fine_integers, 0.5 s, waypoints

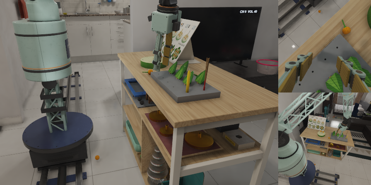R 587 -518 846, 0 17 -98, 78 62 11, 72. Camera 218 -1436 1119, 25 88 -40, 96 -27 0
58676,-51845,84628,-13232,-27549,-2412,7167

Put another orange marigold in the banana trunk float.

57667,-54194,85304,-19040,-21910,-5673,4564
